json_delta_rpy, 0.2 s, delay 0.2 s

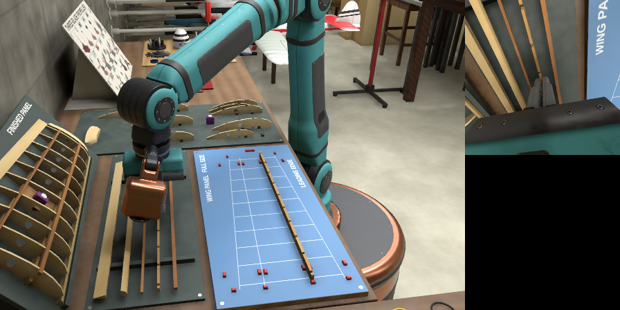R 548 428 18, 0 0 -100, -100 4 0, 4. Camera 536 1162 538, -16 -86 -49, -98 19 0

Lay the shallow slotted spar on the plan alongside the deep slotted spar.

{"arm": {"position": {"x": -0.2, "y": 0.1, "z": 5.4}, "grip": 0.00}}
